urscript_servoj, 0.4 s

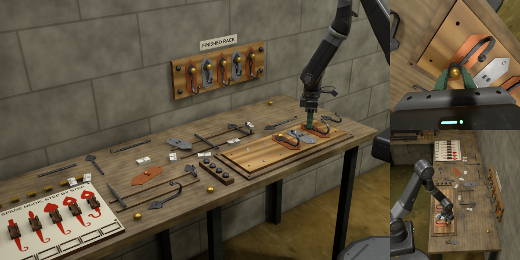R joints -21 47 106 0 26 -14, 457 85 843, 1 1 -100, -58 82 0, 33. Torso joints 501. Base. Camera -402 1426 1572, 69 -58 -43, -66 -75 -5
servoj([-0.3689, 0.8199, 1.8534, 0.0081, 0.4592, -0.2529])
rq_move(179)
set_torso([0.501])
set_base([0.000, 0.000, 0.0000])

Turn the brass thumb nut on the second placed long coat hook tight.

servoj([-0.3698, 0.8202, 1.8526, 0.0114, 0.4619, -0.5589])
rq_move(215)
